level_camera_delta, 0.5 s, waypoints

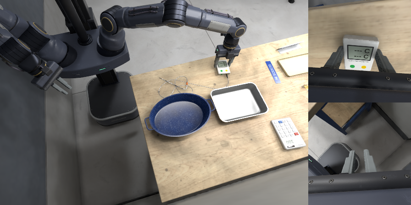R -397 650 357, 36 92 -16, -41 1 -91, 18. L 372 799 589, 2 98 -20, 100 0 7, 67. Camera 819, -2 91 41, 100 2 0

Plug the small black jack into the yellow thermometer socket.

R451497492502510505500 L500503500500500500523
